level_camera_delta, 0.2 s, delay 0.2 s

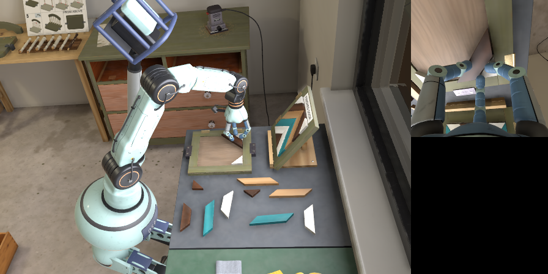R -7 1186 1373, -6 100 -6, 75 8 66, 24, tips 0 -24 146, 15 11 144, -15 11 144. Base. Camera 1226, -7 65 76, 99 11 0

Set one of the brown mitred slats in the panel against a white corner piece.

R501501501500500500485t500504499i500498499m499498500 B500500500
